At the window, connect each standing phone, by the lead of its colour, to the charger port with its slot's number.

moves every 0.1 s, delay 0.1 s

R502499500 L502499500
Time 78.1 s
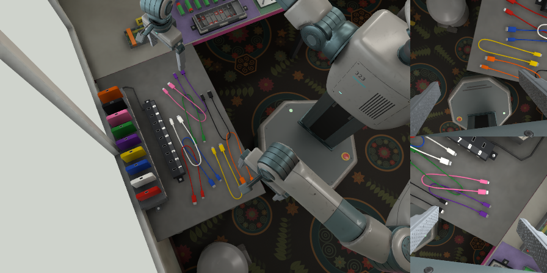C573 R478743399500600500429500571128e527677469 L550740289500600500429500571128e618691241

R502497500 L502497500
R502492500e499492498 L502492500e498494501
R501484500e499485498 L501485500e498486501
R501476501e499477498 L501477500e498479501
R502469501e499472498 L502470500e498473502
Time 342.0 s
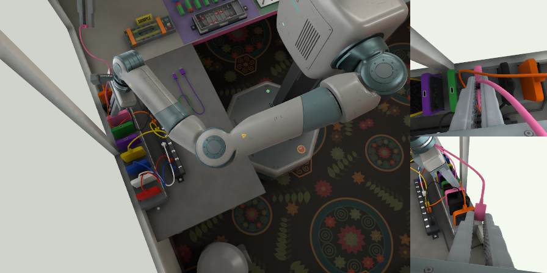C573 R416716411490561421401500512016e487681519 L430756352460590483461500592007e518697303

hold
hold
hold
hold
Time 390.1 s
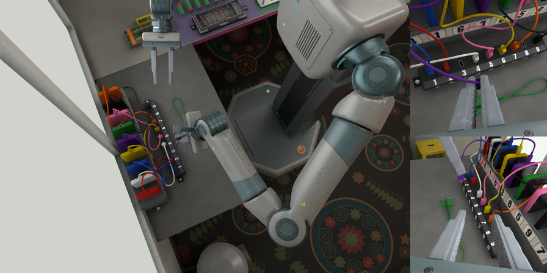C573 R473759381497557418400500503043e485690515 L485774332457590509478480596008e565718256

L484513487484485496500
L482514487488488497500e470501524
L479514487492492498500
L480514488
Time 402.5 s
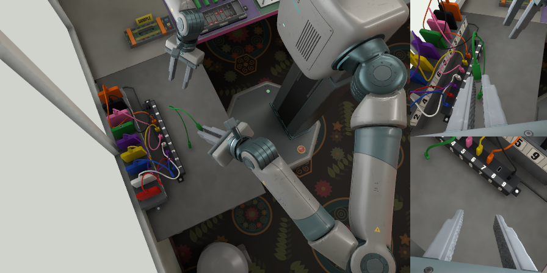C573 R487769380479593468416500554056e469703480 L508732327443567548565500576011e606691234

R527509431497487501505e491516429 L503442493509493512500
R526508432497487501500e496516431 L501443496
R526508435497487501503e499512434 L500447499
R522507445498489501500 L501453502
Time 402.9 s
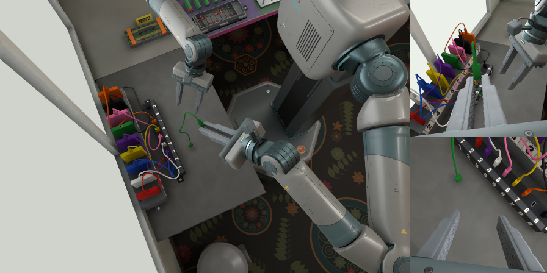C573 R495772359483592464410500543064e466707462 L509715325434557549560500580011e613687233

R518505457498491501500 L502461503
R511502474 L502474503
Le499491499
hold
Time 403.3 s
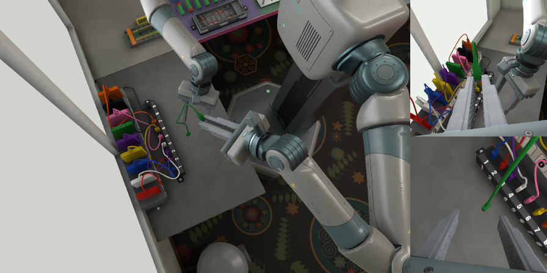C573 R500774345486591461406500534064e467710445 L509703325434557549560500580011e612681232

R501499501
hold
hold
hold
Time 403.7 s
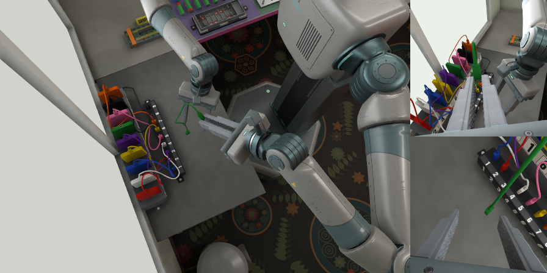C573 R500774345486591461406500534064e467710445 L509703325434557550560500580011e612680232

L501499502
R499499503 L500499503
L500499504
R499499503
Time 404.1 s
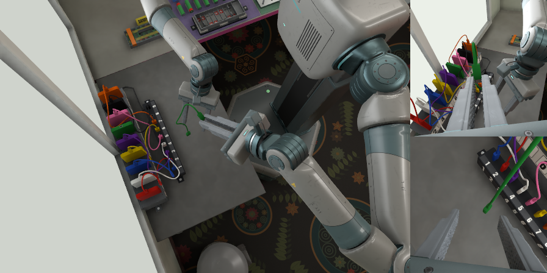C573 R500774345486591461406500534064e467710445 L509703325434557550560500580011e612680232

hold
hold
hold
hold
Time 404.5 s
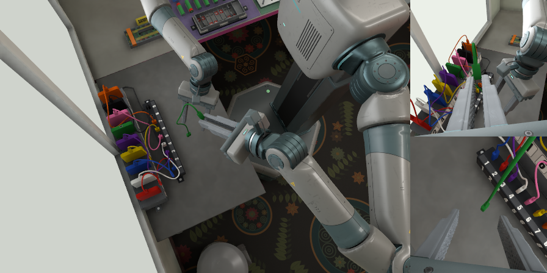C573 R500774345486591461406500534064e467710445 L509703325434557550560500580011e611680232

hold
hold
hold
hold
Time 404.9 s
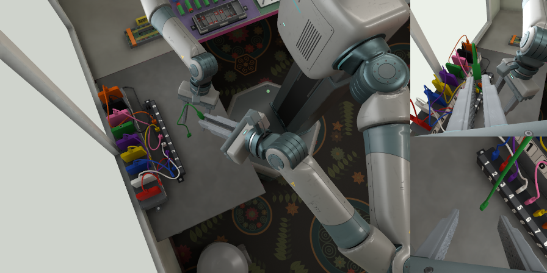C573 R500774345486591461406500534064e467710445 L509703326434557550560500580011e611680232

hold
hold
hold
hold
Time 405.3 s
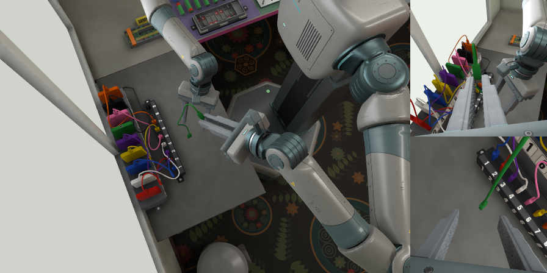C573 R500774345486591461406500534064e467710445 L509703325434557550560500580011e611680232

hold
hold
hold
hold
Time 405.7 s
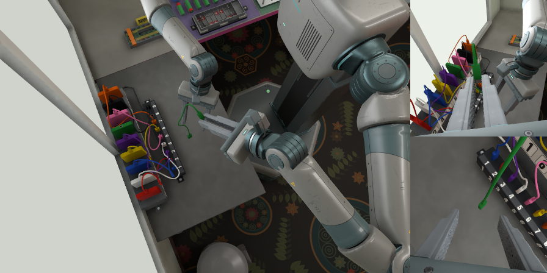C573 R500774345486591461406500534064e467710445 L509703326434557550560500580011e611680232

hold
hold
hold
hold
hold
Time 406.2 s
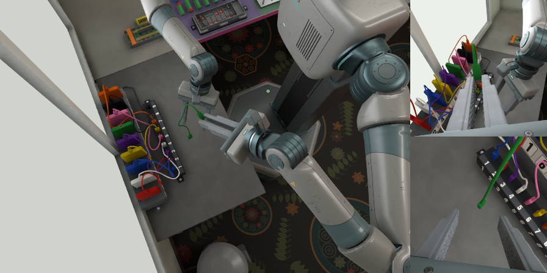C573 R500774345486591461406500534064e467710445 L509703326434557550560500580011e611680232

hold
R502501501499506500496
R504504500499513500491
R506507499500519500500
R506508499500522500494
